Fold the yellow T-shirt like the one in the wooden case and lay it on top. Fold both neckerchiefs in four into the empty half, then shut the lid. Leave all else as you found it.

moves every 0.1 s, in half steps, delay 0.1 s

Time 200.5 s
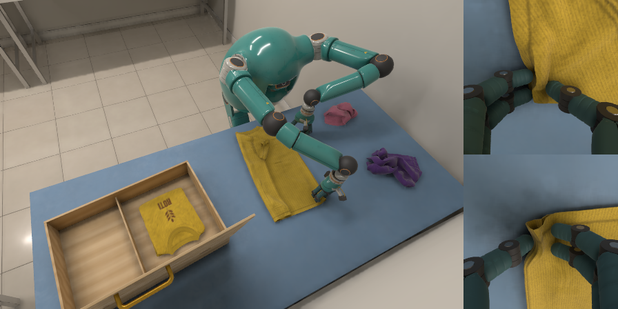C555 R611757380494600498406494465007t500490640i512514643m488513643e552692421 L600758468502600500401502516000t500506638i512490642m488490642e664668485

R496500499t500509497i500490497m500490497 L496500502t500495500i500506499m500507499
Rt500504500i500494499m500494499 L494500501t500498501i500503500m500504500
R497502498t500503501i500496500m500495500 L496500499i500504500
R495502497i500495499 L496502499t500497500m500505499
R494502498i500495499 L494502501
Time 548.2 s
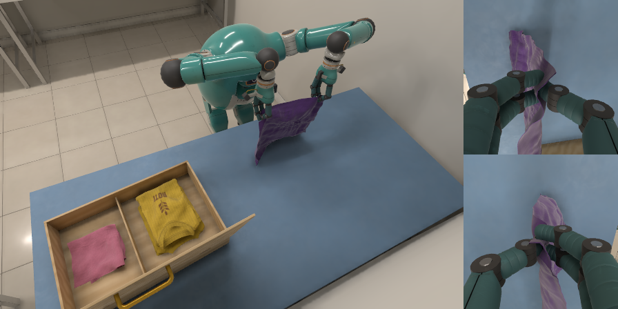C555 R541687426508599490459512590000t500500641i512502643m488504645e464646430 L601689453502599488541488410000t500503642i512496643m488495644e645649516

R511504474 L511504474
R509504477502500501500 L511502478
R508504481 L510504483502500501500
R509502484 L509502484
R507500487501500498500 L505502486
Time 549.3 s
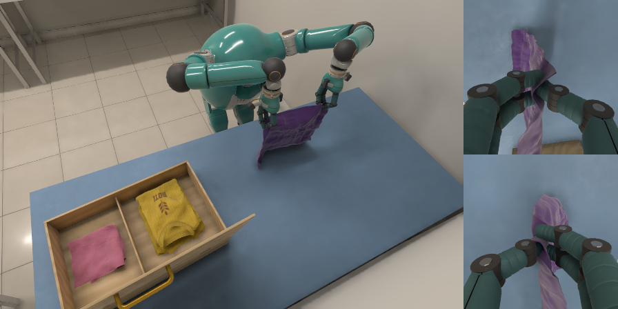C555 R544688418507599492459510591000t500500641i512502643m488504645e468647429 L604690445501599489541490410000t500503642i512496643m488495644e643650512

hold
R498496506 L498496506
R495490514497500500500 L495490514498500499500
R490484520496500499500 L490482520497500498500
R490480525495500497500 L488478523495500497500
R486476530495500497500 L486476530494500498500
R484472533494500498500 L486474534494500498500
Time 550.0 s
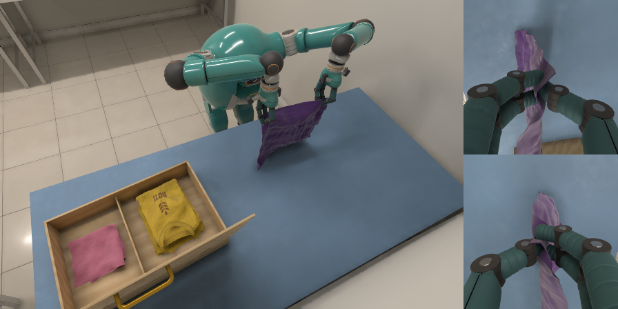C555 R542685423509599489460514590000t500500641i512502643m488504645e464645431 L602686450503599486541486410000t500503642i512496643m488495644e644647516

R483468537494500498500 L483470537493500495500
R484470540494500498500 L481470540493500495500e500478527
R481478543497500498500 L480478545e502482528
R479486547498500499500 L479486547e503488524
R479490547 L480490545500498500500e502492518
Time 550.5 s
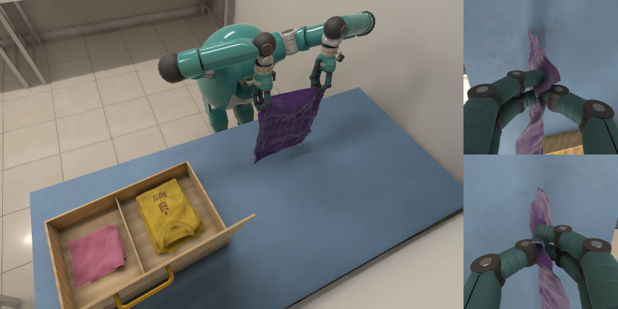C555 R538677434511598483460520590000t500500641i512502643m488504645e460641434 L597679461506598481541480411000t500503642i512496643m488495644e645643523

R481490543 L480492542e502490518
R483494537 L482494539
R485494531 L485494531
R488496523 L488496523
R493498517 L493496517
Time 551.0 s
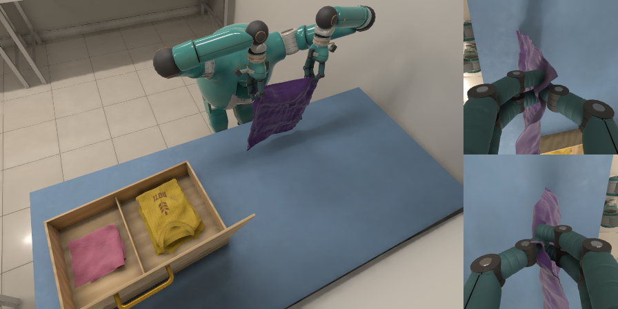C555 R533675444511598483460520590000t500500641i512502643m488504645e457639436 L592677471506598481542480411000t500503642i512496643m488495644e645641527

R496498509 L496498509
hold
R500500500
hold
hold
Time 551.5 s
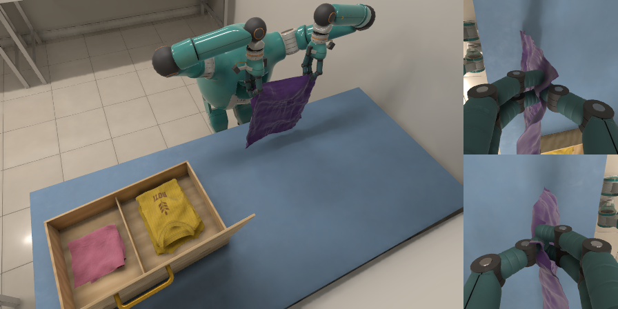C555 R532675446510598483460520590000t500500641i512502643m488504645e457639437 L592677473506598481542480411000t500503642i512496643m488495644e645641527

hold
B499500500
B491501499
B478501498
L497498508 B463502496
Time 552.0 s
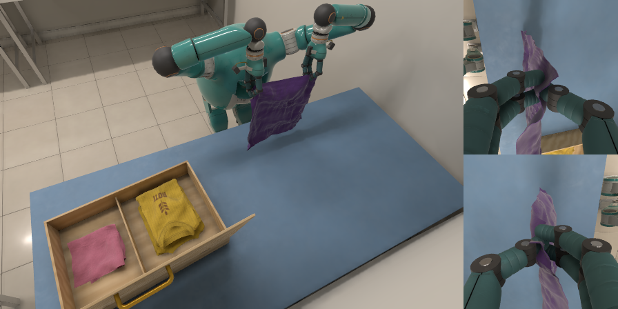C555 R531676447510598484460519590000t500500641i512502643m488504645e455639441 L591677474506598481541481411000t500503642i512496643m488495644e644641530

B451503495
B444503495
B441503495
B442503495
R500500500 B449503495
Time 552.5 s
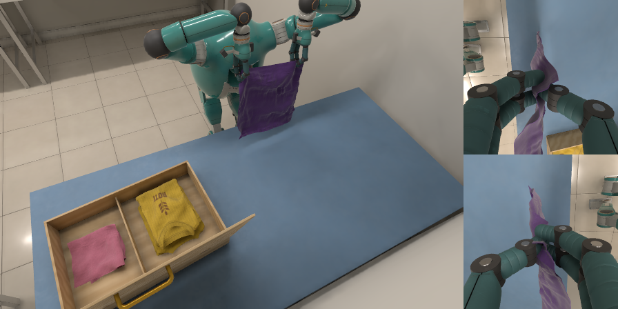C555 R518675474510598483462520590000t500500641i512502643m488504645e441639469 L578677500505598481540480410000t500503642i512496643m488495644e632641555

B459502496
B472501497
B486501498
hold
hold
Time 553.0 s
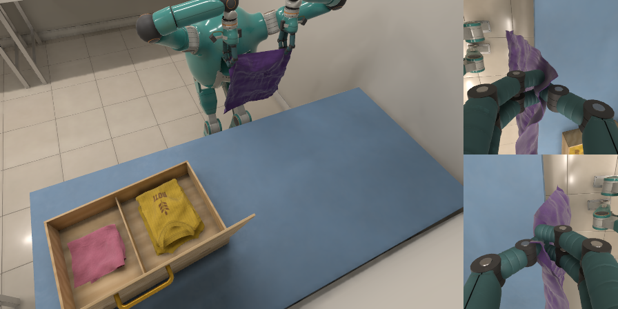C555 R510675490510598483463520591000t500500641i512502643m488504645e435639482 L571677515505598480539480410000t500503642i512496643m488495644e627641567

hold
hold
hold
hold
hold
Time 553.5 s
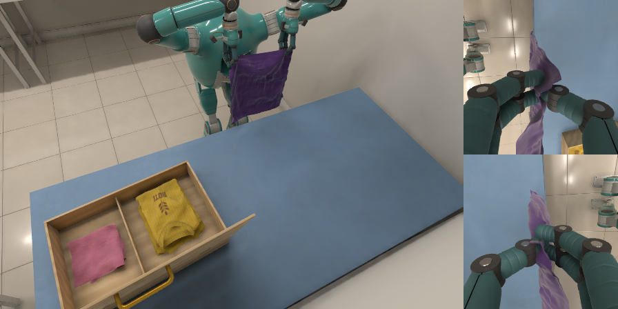C555 R511675489510598483463520591000t500500641i512502643m488504645e435639482 L571677514505598481539480410000t500503642i512496643m488495644e627641566

hold
hold
hold
hold
hold
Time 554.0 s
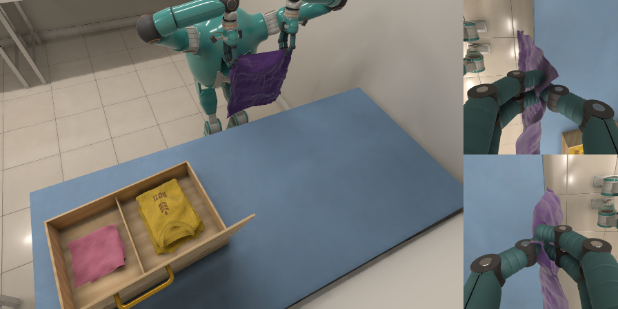C555 R511675489510598483463520591000t500500641i512502643m488504645e435639482 L571677514505598481539480410000t500503642i512496643m488495644e627641566

hold
hold
hold
hold
R500504503 L499504504
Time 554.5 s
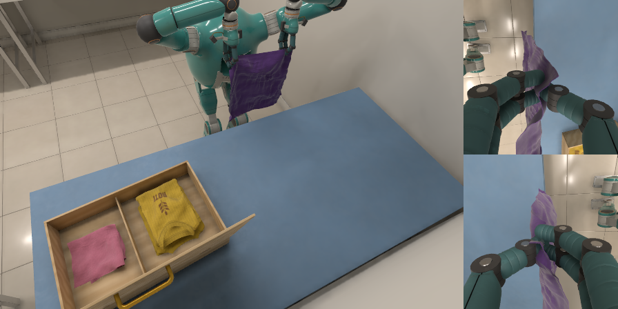C555 R511675489510598483463520591000t500500641i512502643m488504645e435639482 L571677514505598481539480410000t500503642i512496643m488495644e627641566

R501510506502498501500 L500508507502498501500
R499514509504496501500 L499512512503498502500
R497518510504496501500 L498516513
R499520512504498501500 L497518515504498501500
R501524513504496501500 L497520518506498502500
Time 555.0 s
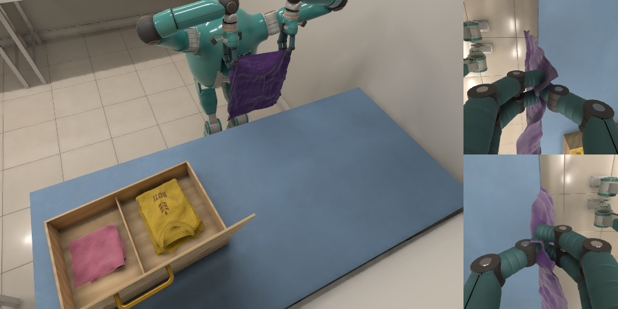C555 R511679491510598485461517590000t500500641i512502643m488504645e435640481 L571680517504598482540482410000t500503642i512496643m488495644e628642567

R500530510503496502500 L498528516505498503500
R499534504503498502500 L500532510503498502500
R502538501504500501500 L500536503504500501500
R500540500504500501500 L500540500
R498544499503500502500 L498546499503500502500e507512500
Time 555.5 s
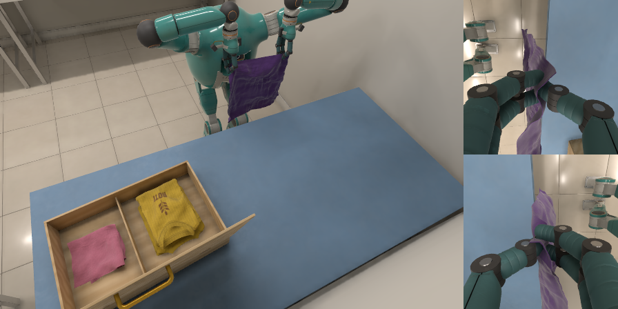C555 R511688493509599489459513590000t500500641i512502643m488504645e435643479 L571688520503599487541487410000t500503642i512496643m488495644e630646567

R498544499503500502500 L500546500503500502500
R500546500504500501500 L500546500503500502500
R501546498e499510494 L502548497
R507542487 L506544485502500501500
R511534474 L510536475
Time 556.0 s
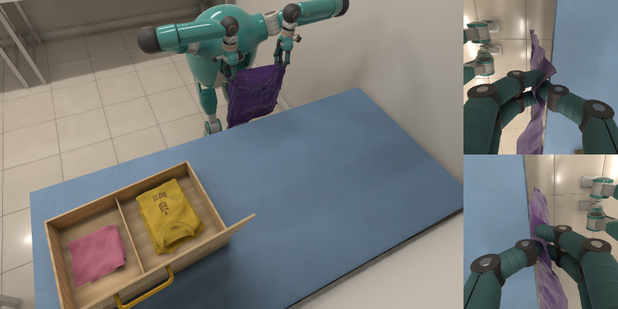C555 R511700492507599492459511591000t500500641i512502643m488504645e435647477 L571701519501599489541489410000t500503642i512496643m488495644e632650566

R514532466502498501500 L515532469
R516530464 L517530463
R517524463500500500500 L517526463
R517520463 L518520464
R517516463 L518516464e498506489
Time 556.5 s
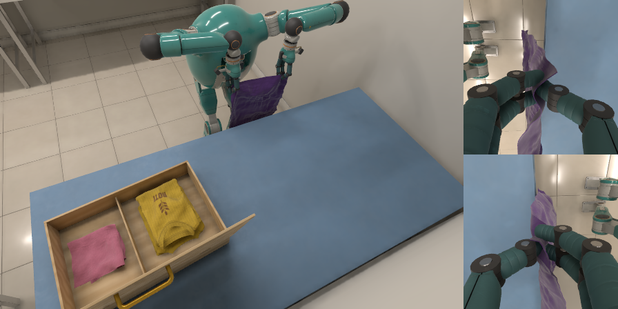C555 R515708483507599493459510591000t500500641i512502643m488504645e438652473 L575709510501599490541490409000t500503642i512496643m488495644e633655562

R516514464 L517512463
R514510466 L516510464
R515510469 L514510466
R514508470 L514510470
R511508474 L511508474
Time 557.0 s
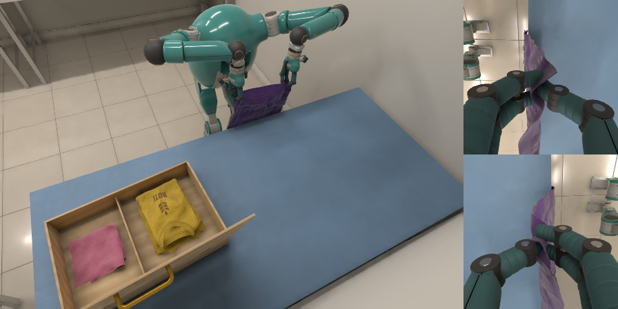C555 R520711473507599493459510591000t500500641i512502643m488504645e441654471 L579713500501599490541490409000t500503642i512496643m488495644e632657558

R511508478 L511506478
R508506481 L508506481
R506504485 L507506483
R507504487 L507504487
hold
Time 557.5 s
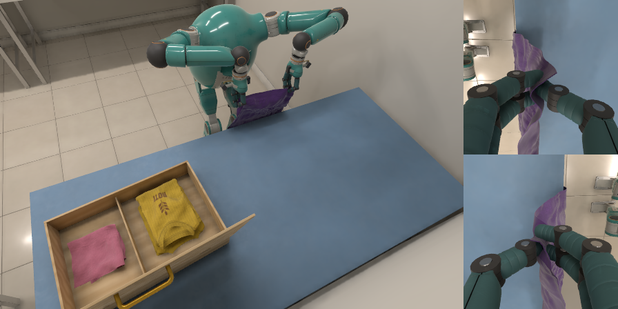C555 R522713468507599493459510591000t500500641i512502643m488504645e443656470 L582715495501599490541490409000t500503642i512496643m488495644e632658556

L501500498
hold
hold
hold
hold
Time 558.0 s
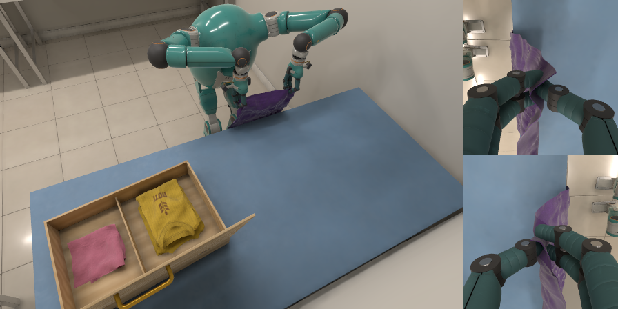C555 R522713467507599492459510591000t500500641i512502643m488504645e443656470 L582715494501599489541490409000t500503642i512496643m488495644e632659556

hold
hold
hold
hold
hold
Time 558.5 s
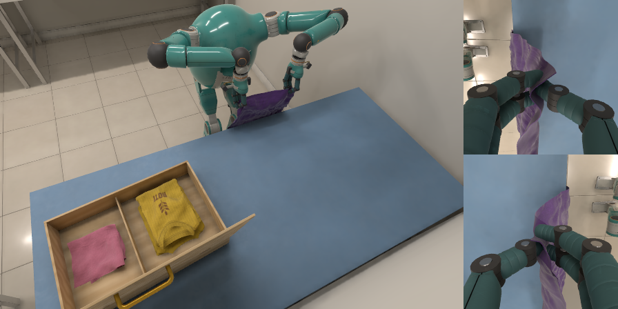C555 R522713467507599492459510591000t500500641i512502643m488504645e443656470 L582715494501599489541490409000t500503642i512496643m488495644e632659556

hold
hold
hold
hold
hold
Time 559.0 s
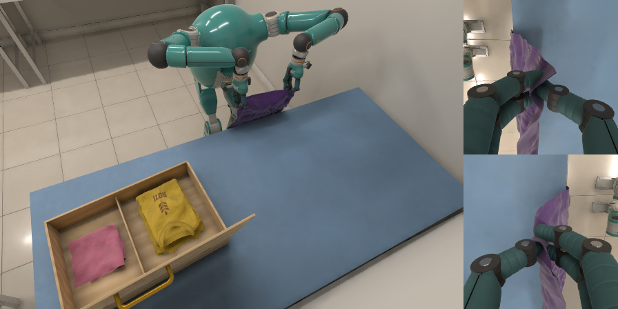C555 R522713467507599492459510591000t500500641i512502643m488504645e443656470 L582715494501599489541490409000t500503642i512496643m488495644e632659556

hold
hold
R502502494e503494502 L501502496
R503504490 L504504491
R505506486 L508508486
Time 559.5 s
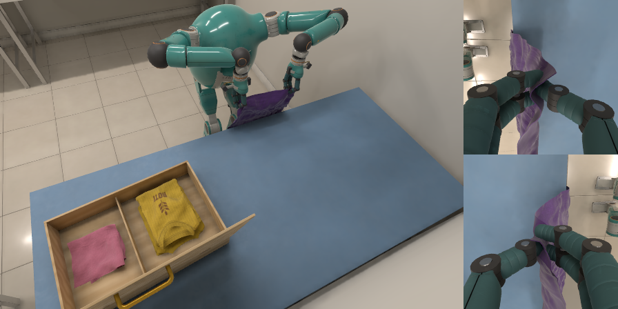C555 R523713467507599492459510591000t500500641i512502643m488504645e444655470 L582715494501599489541490409000t500503642i512496643m488495644e631659555

R507508483 L508508481
R511510478 L510510480
R512512477 L510512475e494500488
R511514474 L511514474
R514514470 L514512470
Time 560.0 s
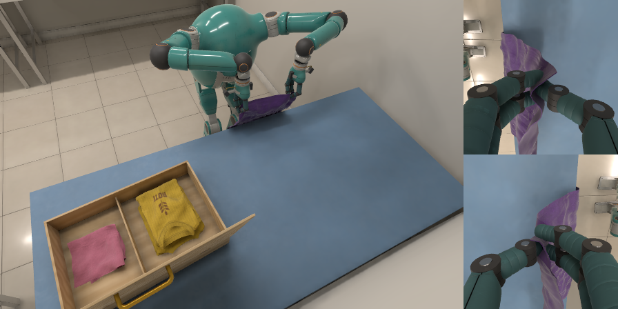C555 R525716461507599493459510591000t500500641i512502643m488504645e446657469 L585718488501599490541490409000t500503642i512496643m488495644e630660552

R516516467 L516516467
R516516464 L516518464
R517518463497500500500 L517518463
R517518463 L517516463
R516516460 L518514461
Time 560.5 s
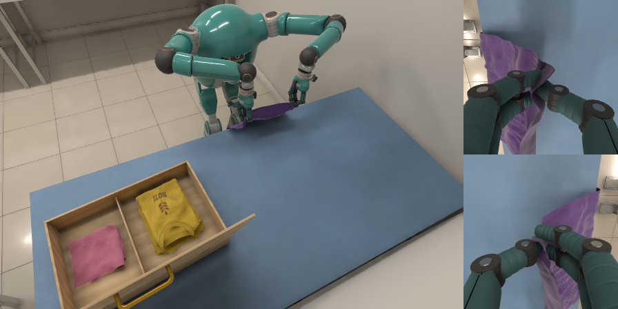C555 R529720452507599492459510591000t500500641i512502643m488504645e452661467 L589722479501599490541490409000t500503642i512496643m488495644e629664547

R517512458 L519512460
R519510457 L519510457498498499500
R520508458498500499500 L519508457e483502478
R520508458 L520508458498500499500
R519506457496498499500 L520506458497500498500
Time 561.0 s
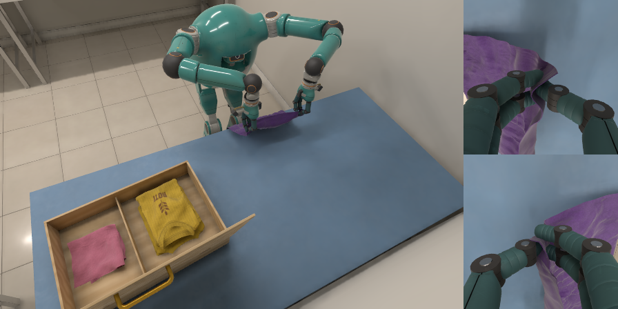C555 R535723440507599492459511591000t500500641i512502643m488504645e459664465 L594725468501599489542490410000t500503642i512496643m488495644e625666541

R519506460 L519508460
R517506463498500499500 L518504461
R516504464498500499500 L516502464498500499500
R514500466497500498500 L513500468497500498500
R514498470 L514500470
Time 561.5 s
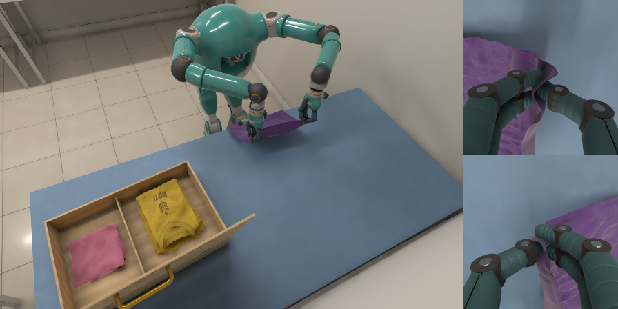C555 R539725430508599490459513590000t500500641i512502643m488504645e466667465 L599726457502599488541488410000t500503642i512496643m488495644e620669535

R514498473497500500500 L513500472496500499500
R510500475497500500500 L512500477
R510500480 L510500480
R507500483498500499500 L507500483
R507500487498500499500 L505500489
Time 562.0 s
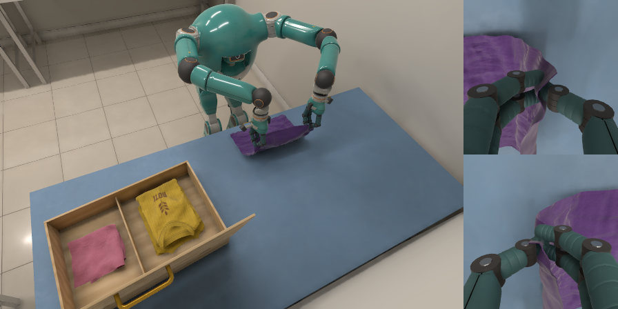C555 R542725423509599488459514590000t500500641i512502643m488504645e472669465 L602726450503599486541486410000t500503642i512496643m488495644e616671531

L503500495
L501500498498500499500
hold
hold
hold
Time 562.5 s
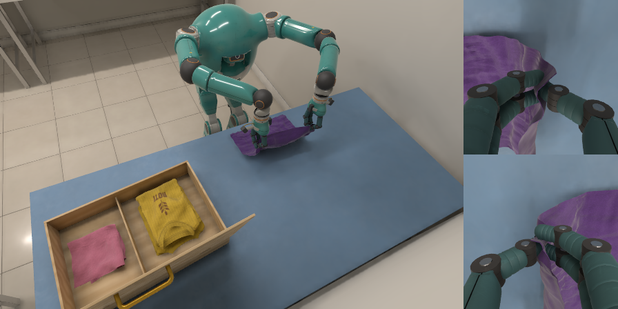C555 R543725422509599488459515590000t500500641i512502643m488504645e472669465 L602726449503599485541485410000t500503642i512496643m488495644e616671531

R498500503 L498502503
R496502509502500501500 L496502509503500500500
R493502517 L493502517
R490504520503500502500 L490504520503500502500
R488504523 L488506523503500502500e510492510
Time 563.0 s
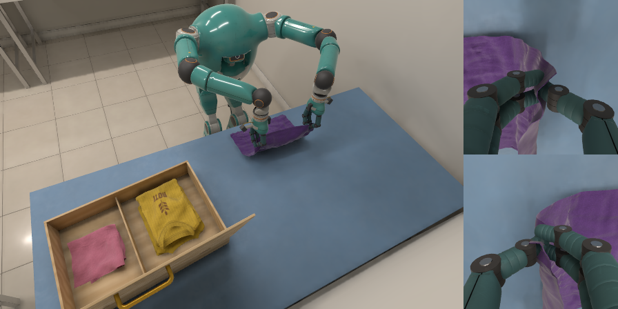C555 R542725425508599489459514590000t500500641i512502643m488504645e470668465 L601727452503599486541486410000t500503642i512496643m488495644e618671532

R487506528503500502500 L487506528504500501500
R485506531505500503500e480490500 L487504532504500501500
R486508534505500503500 L484506533504500501500
R486512534504500501500 L485512531504500501500
R484520533506500502500 L484520533506500502500
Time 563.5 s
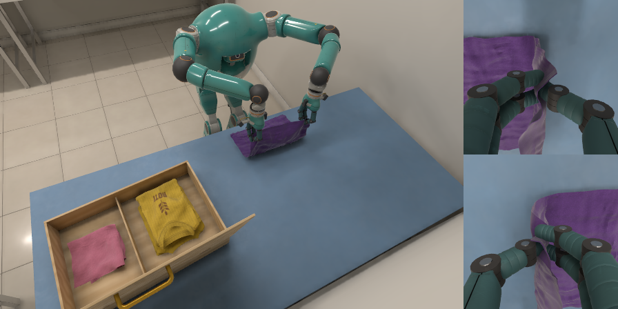C555 R538727434506599492459510591000t500500641i512502643m488504645e464667465 L597729461502599490541490409000t500503642i512496643m488495644e621669536

R485516531 L485516531
R487516532503498502500 L485514531503500502500
R488514531504498501500 L488514531503500502500
R489514526504500501500 L489514526
R488512523 L489512522503500502500
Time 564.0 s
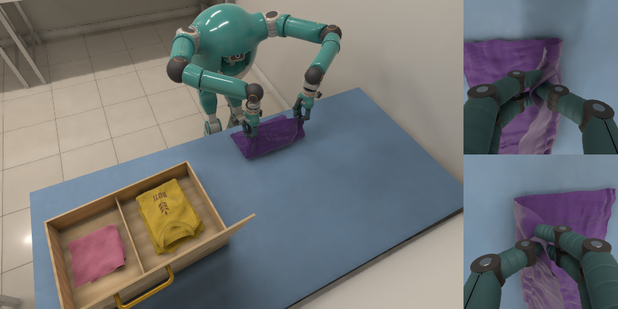C555 R534732442505600495459506591000t500500641i512502643m488504645e459668464 L593733469501600493542493409000t500503642i512496643m488495644e625670540

R490510520502500501500 L490510520
R494508515 L493508517
R495506511502500501500 L495506511503500500500
R495504507
R499502502 L499502502
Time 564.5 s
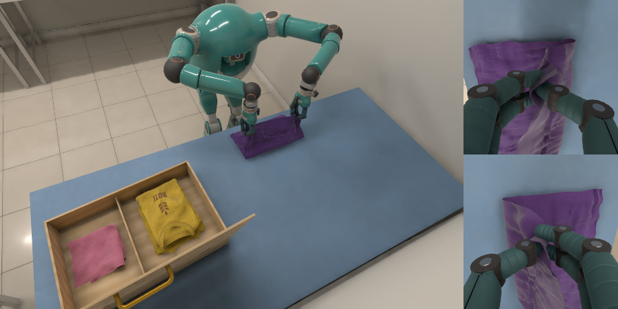C555 R532734446504600496459505591000t500500641i512502643m488504645e457668464 L592735473500600495542495409000t500503642i512496643m488495644e626671541

hold
hold
hold
R498502503498498499500 L499502502498500499500
R497504505497498498500 L497504508496500499500
R494508508495500497500 L495508511494500498500
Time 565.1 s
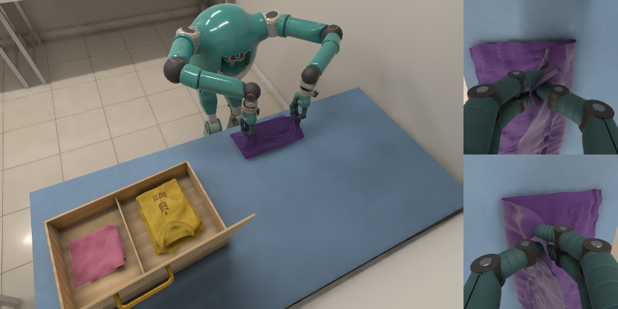C555 R532734446505600495458506591000t500500641i512502643m488504645e456668464 L591736473501600494542494409000t500503642i512496643m488495644e627671542

R495510511493500495500 L493510513492498497500
R492512514492498494500 L491512516491498496500
R491514516492498494500 L492514519489498495500e513494517
R488516516489498495500e478496504 L489516522489498495500e511494515
R489516519487498493500e478492504 L488516523488498496500e509498519
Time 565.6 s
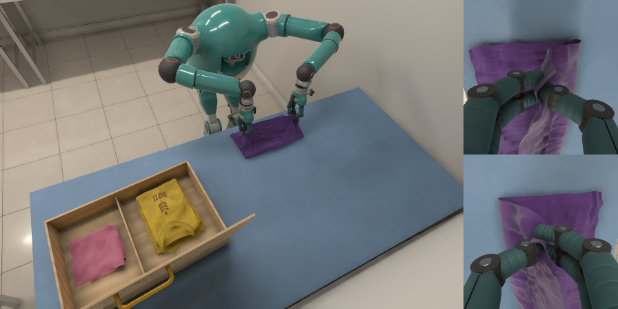C555 R530737449509599488458515590000t500500641i512502643m488504645e451668464 L589739477504599485543485411000t500503642i512496643m488495644e630670546

R489514519489498492500e475496504 L487516525486498495500
R489518519489498492500 L487520525486496492500
R489522519486498492500 L489522522486496492500
R490522517486498492500 L490522517486498492500
R491522513486498492500 L490524517486498492500
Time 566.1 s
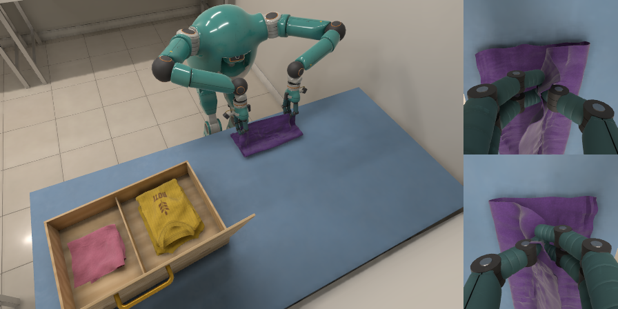C555 R527742454516596476458529586000t500500641i512502643m488504645e445669465 L586744483511596473543471415000t500503642i512496644m488495644e633671550

R491522513486498492500 L490522517486498492500
R491520516486498492500 L490520517486498492500
R492520514486498492500 L490520517486498492500
R493520513486498492500 L491520516486498492500
R493520513487500493500e498508496 L492520514487498493500t500480487
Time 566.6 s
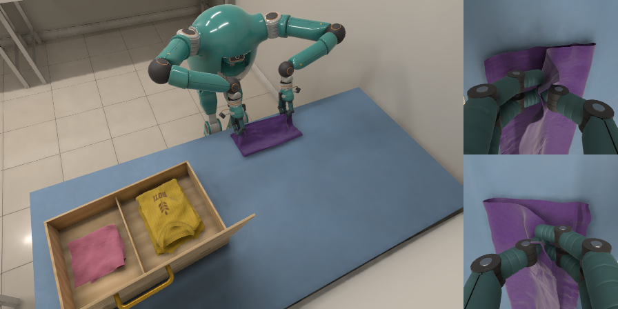C555 R525748457524590463460544581000t500500641i512502643m488505645e441672465 L584750488518590460542456421000t500503642i512495644m488495644e633674549

R493518510487500493500 L492520511489498495500
R493516510489498495500 L492518511489498495500
R494516508491498496500 L493516510492498494500
R497512508493500495500 L494512508493498495500i500518491
R498510506495500497500 L497510505492500497500
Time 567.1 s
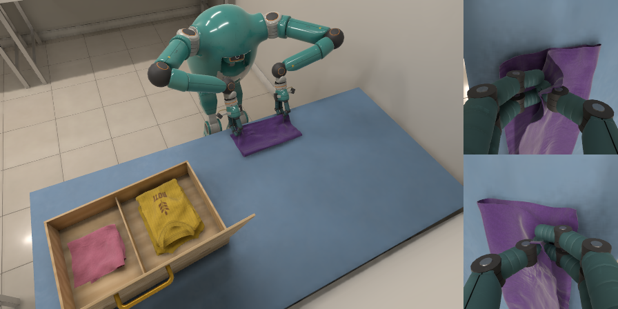C555 R524752460528584454462554575000t500501641i512502644m488505645e441676464 L582754491523584452541447426000t500502642i512495644m488495644e632679547

R498506503494498498500 L498508503494500498500
R499504502 L499504504
R499502502 L499500502
hold
hold
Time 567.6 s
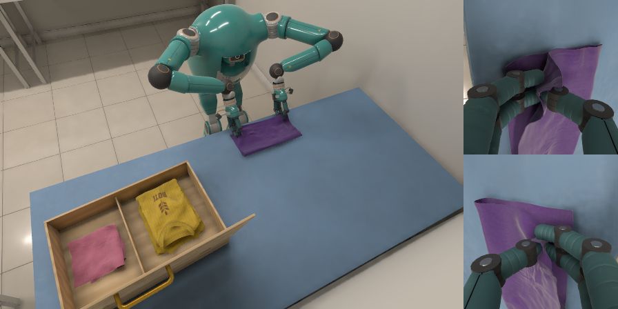C555 R523753460530582452463557573000t500501641i512502644m488505645e441677464 L581755491524583449541444428000t500502642i512495644m488495644e632680547

hold
R498502499508500503500t500518488 L499500502508500503500
R499502502513500507500t500512493i500490495m500487493 L499500502513500507500t500487493i500512495m500511495e502482504
R498500503516500509500t500498500i500501500m500498498e502484501 L500500503514500508500t500500499i500501500m500501500
R498500503516500509500t500488504i500509503m500506501 L499500504516500509500t500511503i500492502m500492502
R499500502516500509500t500484505i500512504m500510502 L498498503516500509500t500513504i500490503m500491503
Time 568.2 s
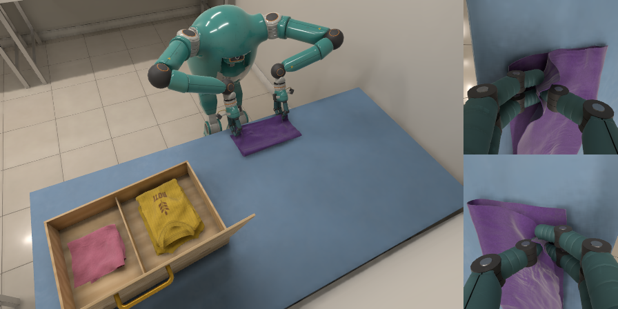C555 R523753461526588460460548578000t500500641i512503644m488505645e441674465 L581755492520588457543452423000t500504642i512494645m488494645e632677548

R498502503516498509500t500483506i500512504 L498500503516500509500t500513504i500490502m500490502
R499500502516498509500t500487503i500510501m500508501 L498500503516502509500t500507502i500494501m500494501
R498498503516500509500t500495500i500504500m500504500 L498500503516502509500t500504500i500496500m500496500
R498500503514500508500t500498499i500503499m500503499 L498500503516500509500
R499500502514500508500t500499499i500502499m500503499 L499500502516500509500t500503500i500497500m500497500
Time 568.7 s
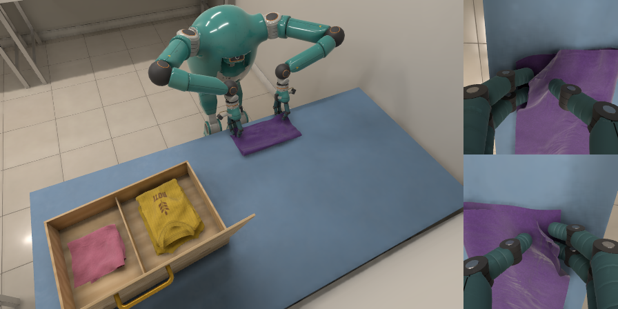C555 R522754462518595473456532584018t500481646i512517647m488516647e442673465 L580755493512595470545468417017t500518646i512484647m488484647e633675548

R499500502516500509500t500498500i500503500m500503500e511492498 L499500502516500509500
R498500503516500509500t500498500m500503500 L499500504514500508500t500502500i500497500m500497500
R494500508511500505500 L497500510511502505500
R491500513508500503500t500498500i500502500m500502500 L496502517509502504500t500502500i500498500m500498500
R490496515508498503500 L494498518507500505500
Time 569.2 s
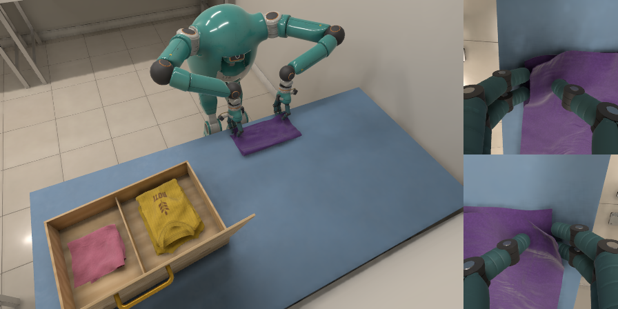C555 R521754464512598485454519587023t500480646i512519647m488519646e443672465 L579756495506598483547482413023t500520646i512480647m488480647e633675549

R490498515507500505500m500502500 L494498518505500503500i500499500m500499500
R490498515505500503500t500499500i500501500 L496498517506500502500
R491498516505500503500t500498500i500502500m500502500 L496498517506500502500t500502500i500498500m500498500
R488494516505500503500 L493494520505500503500
R486490520t500497500i500503500m500502500 L494488523503500502500t500503500i500497500m500497500
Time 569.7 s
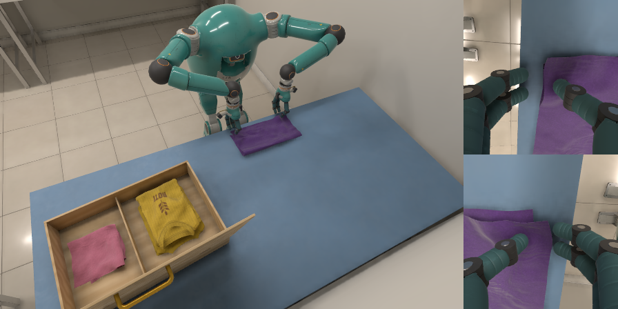C555 R518753468509599491454512588027t500477646i512522647m488522646e442671465 L578755500503599488547488413027t500523646i512479647m488479647e634674550

R485486521503500500500t500498500i500502500 L494486525
R486484520503500500500t500497500i500503500m500503500 L494484525502500501500t500503500i500497500m500497500
R491476513503500502500 L496476517503500502500
R497466508t500496500i500504500m500504500e495478507 L497466508t500503500i500497500m500497500
R499462504503500502500e497474508 L498462503504500501500t500503500i500497500m500497500
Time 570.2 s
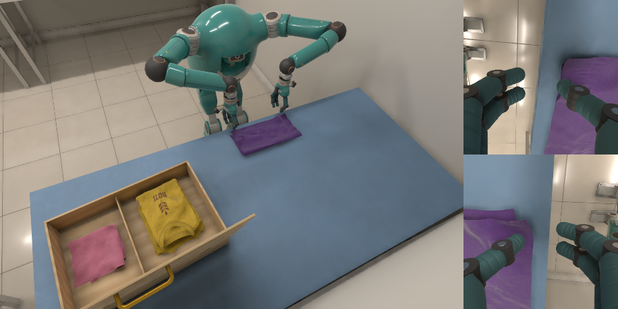C555 R515748473508599493453510588034t500474646i512525647m488525646e439667467 L577750506501599490547490412034t500526646i512475647m488475647e635671554

R500460500t500497500i500504500m500504500 L500460500t500503500i500497500m500497500
R510454480503500502500t500497500 L508454479503500502500t500503500i500497500m500497500
R522450459505500503500t500496500i500504500m500504500 L516450457505500503500t500503500i500497500m500497500e491476496
R530450450505500503500 L521448446505500503500t500503500i500496500m500496500
R530450448503500502500t500497500i500504500m500504500 L520448445503502502500t500503500
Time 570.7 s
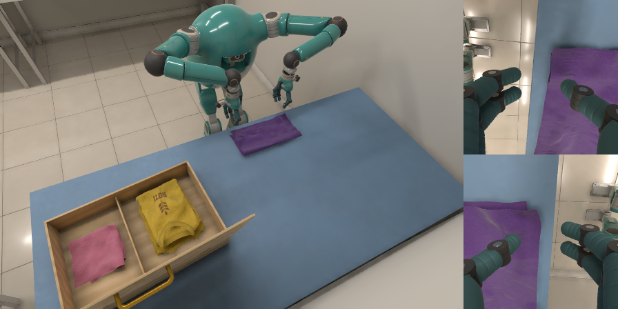C555 R518735468506600497453506588045t500468646i512530647m488530646e441663468 L579737500500600494548495412043t500531646i512471647m488471647e633665553

R530448448503500502500t500497500 L518448447503502502500t500504500i500496500m500496500
R529448449504500501500t500496500i500504500m500504500 L521448446504500501500
R529450449503500502500 L521448446506500502500t500504500i500496500m500496500
R527452453503500502500 L519452450
R518470471 L512472469502500501500
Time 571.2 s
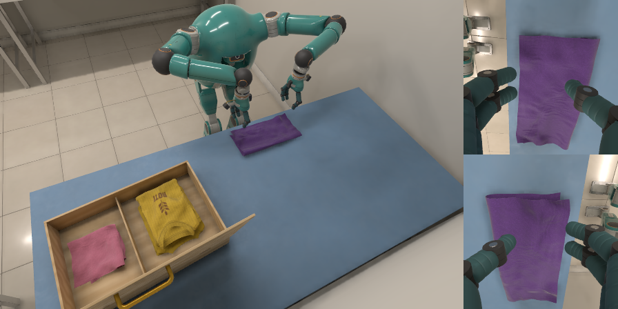C555 R525721454504600501453501588054t500464646i512535647m488535646e450660467 L584723486497600498547500412053t500536646i512466647m488466647e628663547

L504490491
L500498500
R500500500500500500500
hold
hold
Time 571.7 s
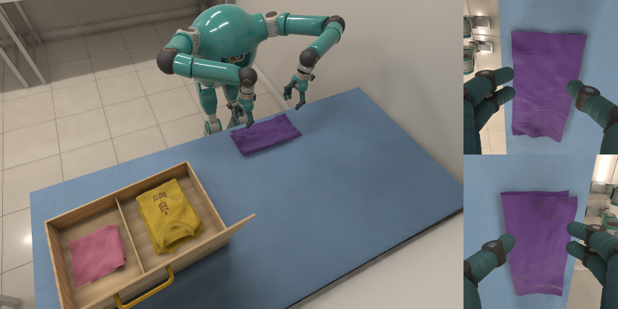C555 R527719452504600502453500588055t500464646i512535647m488535646e452660467 L585721483497600499547500412055t500537646i512464647m488464647e627663546

hold
hold
B501498503
B505492512
B510484525
B514477537
